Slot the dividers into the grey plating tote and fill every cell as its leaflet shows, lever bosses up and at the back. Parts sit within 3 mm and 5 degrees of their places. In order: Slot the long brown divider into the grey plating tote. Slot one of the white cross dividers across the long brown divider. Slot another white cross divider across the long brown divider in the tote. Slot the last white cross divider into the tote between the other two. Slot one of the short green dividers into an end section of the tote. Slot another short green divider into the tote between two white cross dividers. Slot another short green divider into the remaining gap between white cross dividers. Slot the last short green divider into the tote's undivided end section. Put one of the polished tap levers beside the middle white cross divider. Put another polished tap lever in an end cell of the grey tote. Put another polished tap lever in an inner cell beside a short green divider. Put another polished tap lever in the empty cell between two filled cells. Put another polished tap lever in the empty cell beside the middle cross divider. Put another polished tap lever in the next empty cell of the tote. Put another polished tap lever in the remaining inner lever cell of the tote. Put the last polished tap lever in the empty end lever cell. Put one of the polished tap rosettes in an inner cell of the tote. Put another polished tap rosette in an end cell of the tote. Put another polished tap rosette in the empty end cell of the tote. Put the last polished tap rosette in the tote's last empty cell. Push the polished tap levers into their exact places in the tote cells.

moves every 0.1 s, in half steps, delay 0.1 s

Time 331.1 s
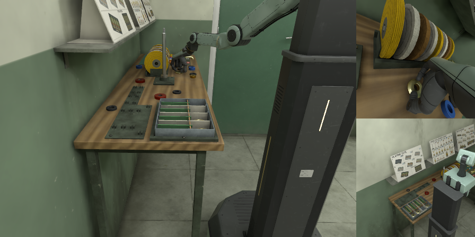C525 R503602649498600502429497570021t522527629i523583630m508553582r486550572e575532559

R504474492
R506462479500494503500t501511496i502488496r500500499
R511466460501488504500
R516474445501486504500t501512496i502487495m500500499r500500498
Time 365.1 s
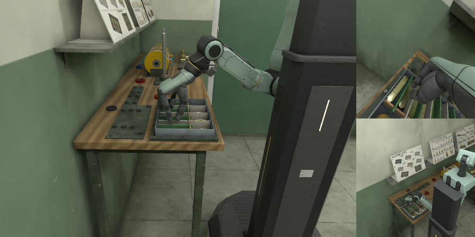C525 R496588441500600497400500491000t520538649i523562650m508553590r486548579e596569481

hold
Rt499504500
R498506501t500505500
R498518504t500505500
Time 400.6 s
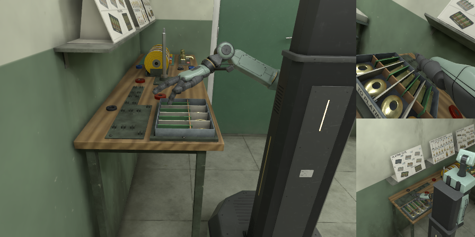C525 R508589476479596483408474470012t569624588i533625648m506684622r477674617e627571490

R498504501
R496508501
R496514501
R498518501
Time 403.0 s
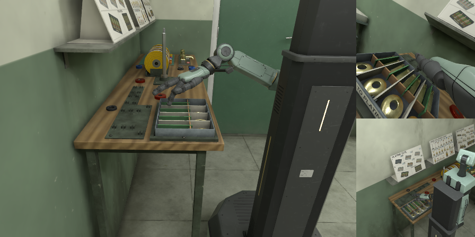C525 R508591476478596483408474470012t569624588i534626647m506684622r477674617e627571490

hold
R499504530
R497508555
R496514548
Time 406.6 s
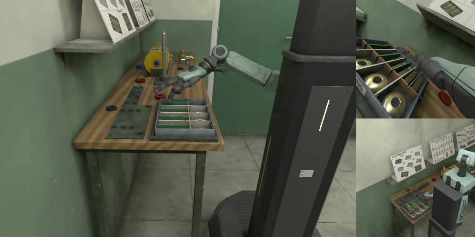C525 R507596494479596482408474470012t569624588i534627648m506684622r477674617e623571489

R500522494
R502520493
R507526496
R514530504
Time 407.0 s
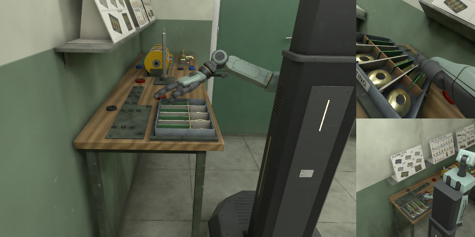C525 R507601493479596483408474470012t569624588i534627648m506684622r477674617e625571488

R512522514i500498501
R505516519
R502510514
R500506506
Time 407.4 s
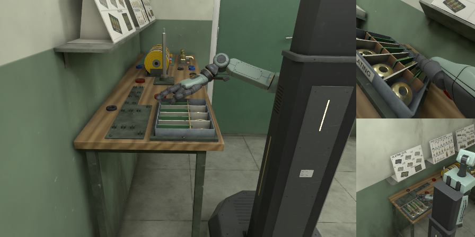C525 R509603496477595482409472470016t569624588i537635644m506684622r477674617e627571487

R493492495
R490476488
R491466492i498494502
R495458497
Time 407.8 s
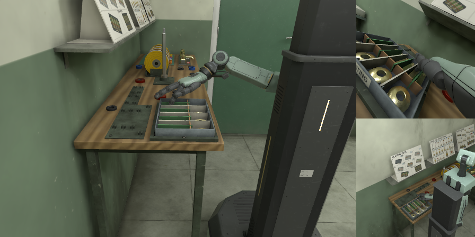C525 R508600494478596482408473470012t569624588i534627648m506684622r477674617e625571488

R498452501
R501450502
R500468500
R500490500
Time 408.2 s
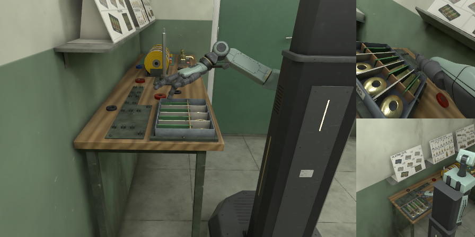C525 R508590494478596483408474470012t569624588i534626648m506684622r477674617e623571489

R500500500
hold
R500500506
R499502530
R498506554
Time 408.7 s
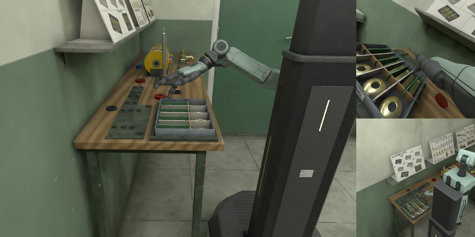C525 R508590494479596483408474470012t569624588i534626648m506684622r477674617e622571489

R499512545
R498518525
R499524508
R501526502
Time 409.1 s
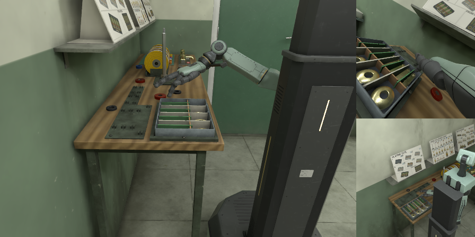C525 R507592504478596482408474470012t569624588i534626648m506684622r477674617e619571491

R500526497
R500524494
R500522494
R502522496
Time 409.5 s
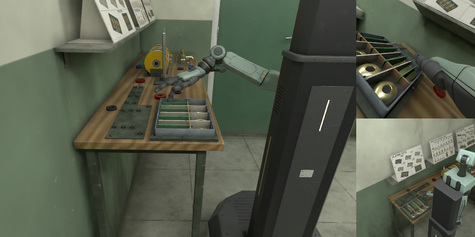C525 R507598503479596482408474470012t569624588i534626648m506684622r477674617e620571490

R507526499
R513528503
R510522512i500497501
R507516518
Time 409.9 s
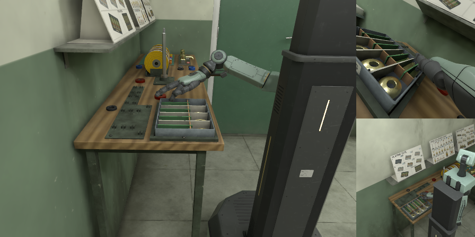C525 R508603503478596482408473470014t569624588i534631646m506684622r477674617e623571489

R502510514i498493503
R500506506
R493492495
R488476486
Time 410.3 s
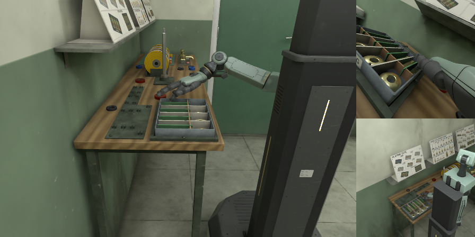C525 R509603505477595481409472470016t569624588i537634645m506684622r477674617e622571488

R489466491
R496458498i500498500
R500452500i500499500
R500450500
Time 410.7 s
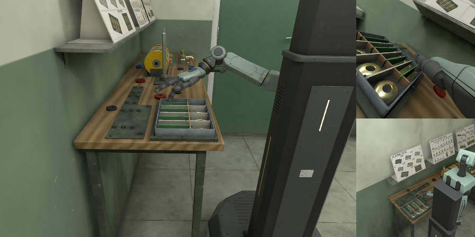C525 R507597504478596483408474470012t569624588i533626648m506684622r477674617e620571490

R500468500
hold
hold
hold
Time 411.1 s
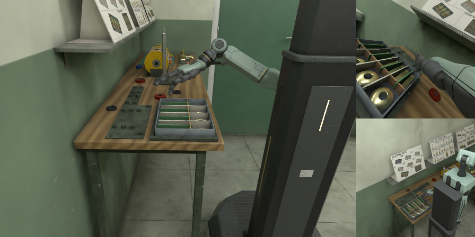C525 R507590503478596483408474470012t569624588i534626648m506684622r477674617e618571491

R501500483500498500500
R500500463
R500502448500498500500
R503502438500496500500
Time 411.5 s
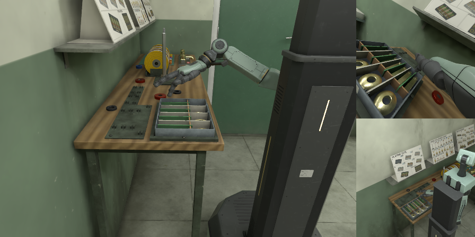C525 R507590498479596482408474469012t569624588i534626648m506684622r477674617e620571490

R503500429
R504500421500498500500
R503500414
R502500412500496503500
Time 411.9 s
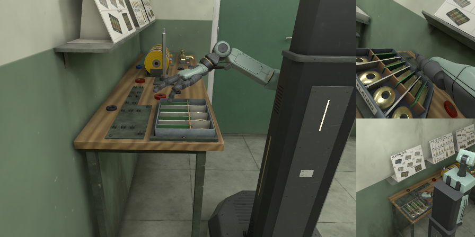C525 R508590482480596483409475467012t569624588i534626648m506684622r477674617e624571489

R504502411
R504502411498496501500
R503500414
R504500418498496501500
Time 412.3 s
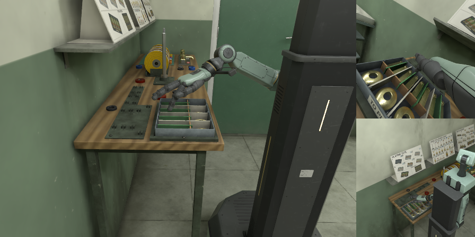C525 R509590462480596483410475465012t569624588i534626648m506684622r477674617e627571491

R502502425
R502502433498496501500
R501500445
R501500457500498500500
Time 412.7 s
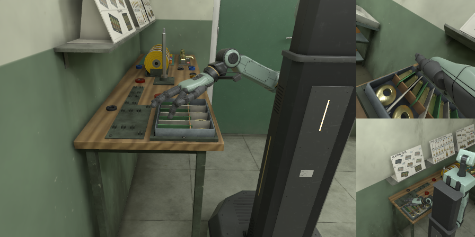C525 R509591446479596483411474463012t569624588i534626648m506684622r477674617e625571492

R502508477
R500518494
R500524500
R500526500
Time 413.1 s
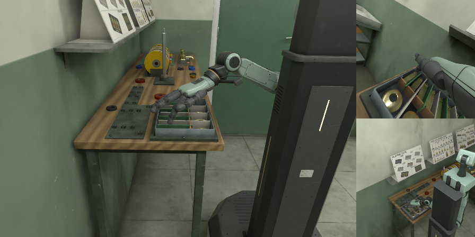C525 R509593442480596483411475462012t569624588i534626648m506684622r477674617e624571492

R502526499
R500524497
R500522494
R502522496
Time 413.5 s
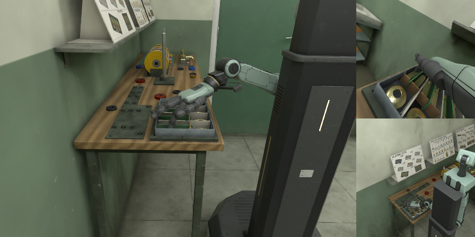C525 R509599442480596483411474462012t569624588i534626648m506684622r477674617e625571493

R506526500
R511530507
R510522515i500497501
R505518519i500496501
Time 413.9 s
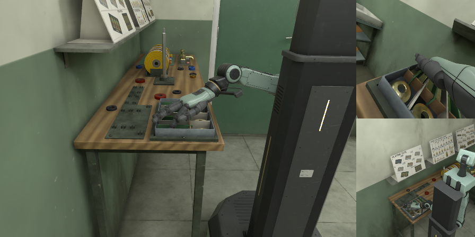C525 R510603442478596482411473463014t569624588i534631646m506684622r477674617e628571494

R502512514
R500508506i497492503
R493494495
R490478488
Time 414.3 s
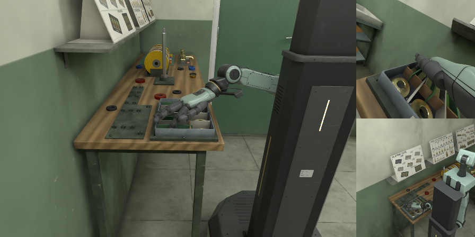C525 R510603443478596481412472462016t569624588i536634645m506684622r477674617e629571494

R491466489502500496500
R496458495
R500450500
R500450500
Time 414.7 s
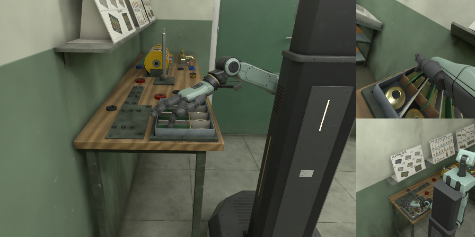C525 R509595442480596482411474462012t569624588i534627648m506684622r477674617e625571493

R500470500
hold
R500500500
hold
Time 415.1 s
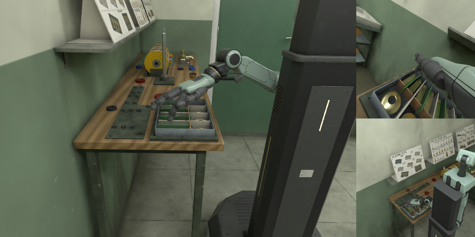C525 R509590442480596482411474462012t569624588i534626648m506684622r477674617e623571492

R503498503
R510500521504500502500
R518500540505500503500
R528500555505500503500
R533502564507500502500
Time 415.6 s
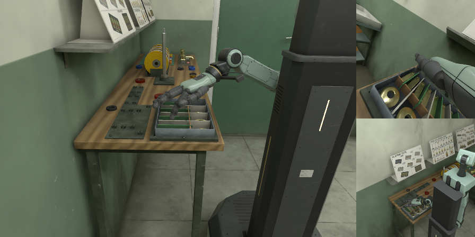C525 R511590446479596484411474461012t569624588i534626648m506684622r477674617e627571493

R532502560507502502500
R524502548507502502500
R512510527506500500500
R502518509
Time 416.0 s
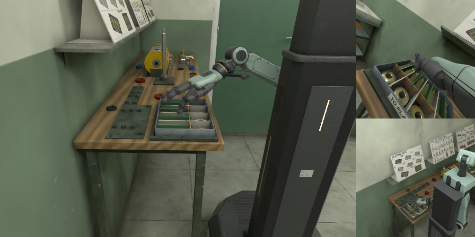C525 R518590459476596489412474461012t569624588i534626648m506684622r477674617e637570493

R501526502
R501526502
R501526502
R500524503
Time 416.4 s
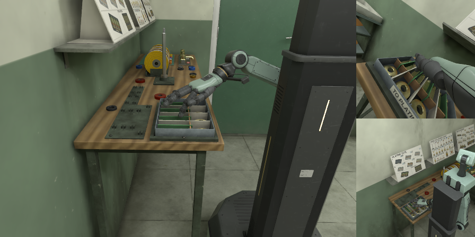C525 R518594460477597490412474460012t569624588i534626648m506684622r477674617e639569493

R500522503
R500522503
R505526503
R513530503
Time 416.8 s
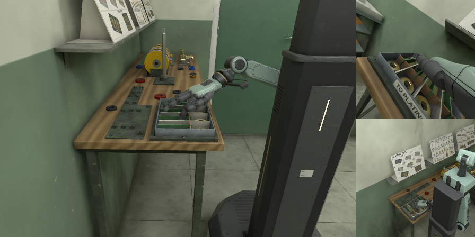C525 R518600461477597490412474460012t569624588i534626648m506684622r477674617e640569493

R510520497
R505514491
R501510486
R500510484
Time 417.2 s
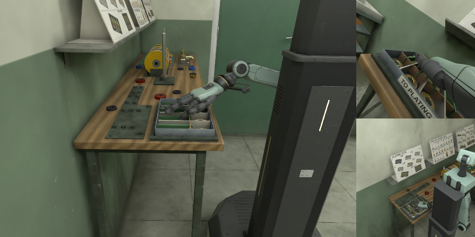C525 R519603460475596489412472461015t569624588i532632646m506684622r477674617e643568494

hold
R502510496
hold
hold
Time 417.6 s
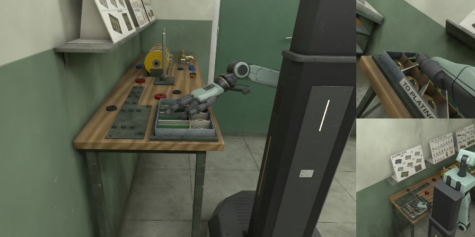C525 R519603459474596489412472461014t569624588i532631646m506684622r477674617e643568495

R494494500
R490476501
R491464502
R497458503
R500450500
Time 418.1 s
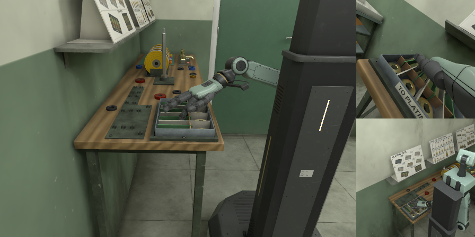C525 R518599459476597489412474461012t569624588i533627648m506684622r477674617e640569494

R500446500
R500466500
hold
hold
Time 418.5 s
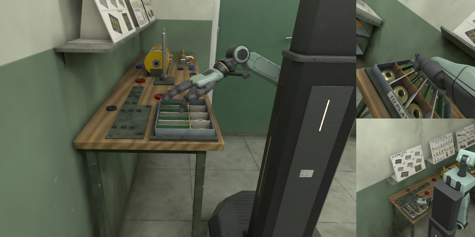C525 R518589459476597490412474460012t569624588i533626648m506684622r477674617e637570493

hold
R483502501496502498500
R464506501489504496500
R457508502488506495500
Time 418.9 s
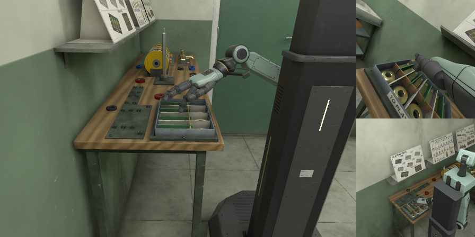C525 R517589459477597489412474461012t569624588i533626648m506684622r477674617e635570493

R462508501489506496500
R477512501493504498500
R496518501
R503522500
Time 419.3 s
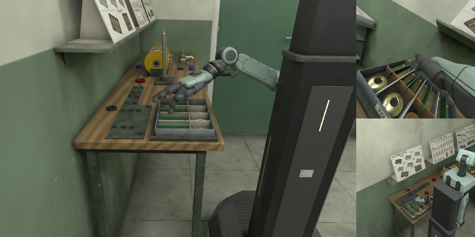C525 R509591459480596482409474466012t569624588i533626648m506684622r477674617e628571492

R502524499
R500526497
R499526496
R499522493
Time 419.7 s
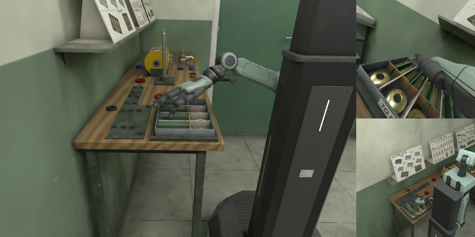C525 R509597459480596482409474467012t569624588i533626648m506684622r477674617e630571492

R502520493
R507526499
R512530505
R510522515i500498501
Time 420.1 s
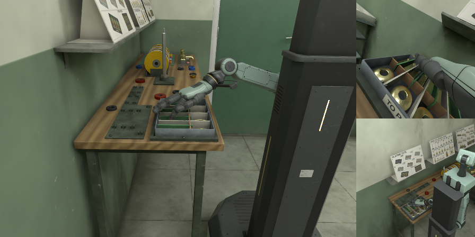C525 R510602458479596482409474467012t569624588i534627647m506684622r477674617e631571492

R506514523
R501510517
R500506506
R495492494i497492503
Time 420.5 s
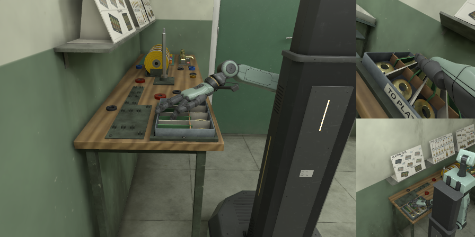C525 R511603461478595481410472467016t569624588i536634645m506684622r477674617e634570492

R488478486
R491466489
R496458495i500499500
R500452500
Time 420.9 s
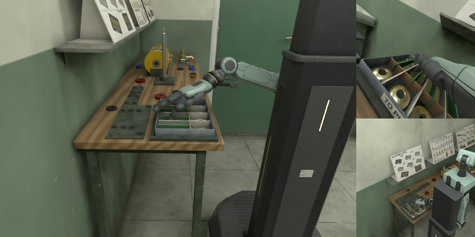C525 R509599459479596482409474467012t569624588i534626648m506684622r477674617e631571492

R500450500
R500468500
hold
R500500500
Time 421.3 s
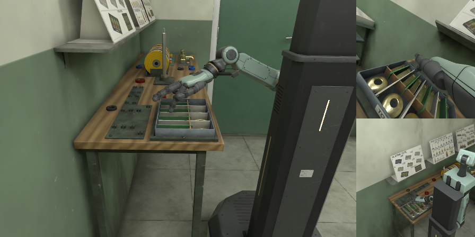C525 R509590459479596482409474467012t569624588i534626648m506684622r477674617e628571492

hold
R500498500
R504486499503502495500
R507472499508506488500
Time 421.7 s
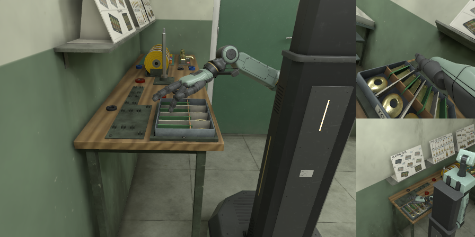C525 R509590459479596482409474467012t569624588i534626648m506684622r477674617e628571492

R512456498514508483500
R514446498519510479500
R514448498517510480500
R513458500514508483500
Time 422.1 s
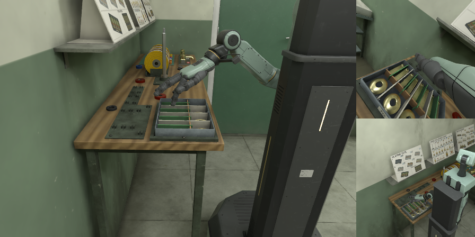C525 R513580459492599494405490471012t569624588i534626648m506684622r477674617e618571491

R508470501510504487500
R504482499506502492500
R502492499
hold
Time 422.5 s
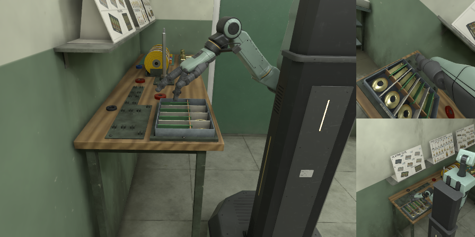C525 R515574459499600500403499474012t569624588i534626648m506684622r477674617e608571488

hold
R493490516
R484480537
R477472556
